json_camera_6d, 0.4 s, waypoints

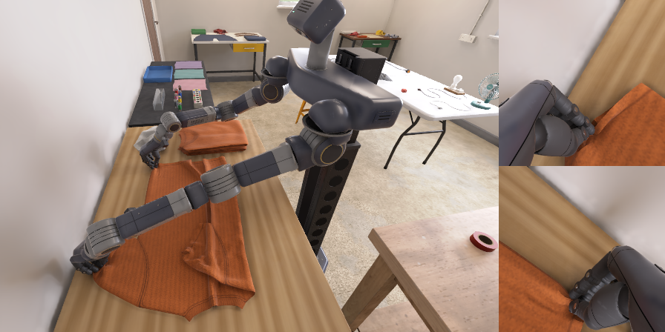R -444 -1 1084, -4 78 62, -97 11 -20, 0, tips 15 35 125, 22 49 125, 4 49 126, -12 47 122, -28 49 109. L -446 291 718, -4 78 62, 94 24 -24, 0, tips 13 -48 122, 22 -47 125, 5 -48 126, -12 -47 122, -28 -48 109. Base. Camera 1507, 4 -78 -62
{"right": {"position": [-0.444, -0.001, 1.084], "rotation": [0.221, 0.616, -0.756, -0.974, 0.107, -0.198], "gripper": 0.000, "thumb": [0.015, 0.035, 0.125], "index": [0.022, 0.049, 0.125], "middle": [0.004, 0.049, 0.126], "ring": [-0.012, 0.047, 0.122], "little": [-0.028, 0.049, 0.109]}, "left": {"position": [-0.446, 0.291, 0.718], "rotation": [0.333, -0.573, 0.749, 0.942, 0.237, -0.238], "gripper": 0.000, "thumb": [0.013, -0.048, 0.122], "index": [0.022, -0.047, 0.125], "middle": [0.005, -0.048, 0.126], "ring": [-0.012, -0.047, 0.122], "little": [-0.028, -0.048, 0.109]}, "base": [0.000, 0.000, 0.000]}

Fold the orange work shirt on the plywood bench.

{"right": {"position": [-0.450, -0.006, 1.078], "rotation": [0.211, 0.614, -0.761, -0.976, 0.096, -0.194], "gripper": 0.000, "thumb": [0.021, 0.077, 0.102], "index": [0.018, 0.025, 0.112], "middle": [0.005, 0.035, 0.118], "ring": [-0.012, 0.047, 0.122], "little": [-0.028, 0.049, 0.109]}, "left": {"position": [-0.450, 0.286, 0.714], "rotation": [0.309, -0.583, 0.751, 0.947, 0.261, -0.188], "gripper": 0.000, "thumb": [0.020, -0.081, 0.101], "index": [0.018, -0.026, 0.113], "middle": [0.005, -0.035, 0.119], "ring": [-0.012, -0.048, 0.122], "little": [-0.028, -0.049, 0.109]}, "base": [0.000, 0.000, 0.000]}
